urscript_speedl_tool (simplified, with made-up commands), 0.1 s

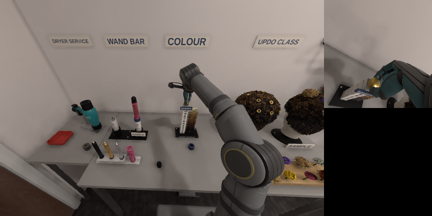R 136 322 514, -1 100 -1, 41 2 91, 20, tips 11 22 104, 17 55 105, 3 54 104. Base. Camera 577, 0 58 82, 100 0 0

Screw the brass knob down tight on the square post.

speedl(in_tool([0.000, 0.000, 0.000, 0.01, 0.05, 1.82]), a=5)
rq_move(239)
set_thumb([0.000, 0.000, 0.000])
set_index([0.000, 0.000, 0.000])
set_middle([0.000, 0.000, 0.000])
set_base([0.000, 0.000, 0.00])
